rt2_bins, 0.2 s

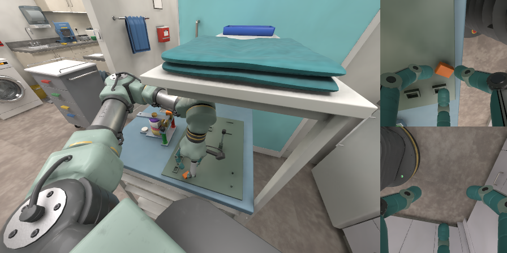R 234 -442 55, 0 0 -100, -3 -100 0, 70, tips 0 -43 147, 38 22 147, -37 21 147. L 309 200 54, -18 6 -98, -74 -66 10, 35, tips 0 25 147, 22 -13 146, -22 -13 147. Base. Head 34 40. Camera 95 45 482, 63 43 -64, 56 -83 0

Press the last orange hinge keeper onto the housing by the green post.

0 128 129 128 128 128 128 129 128 128 128 128 128 128 128 128 128 128 129 128 128 128 128 192 128 128 128 128 128 128 128 128 128 128 128 128 128 128
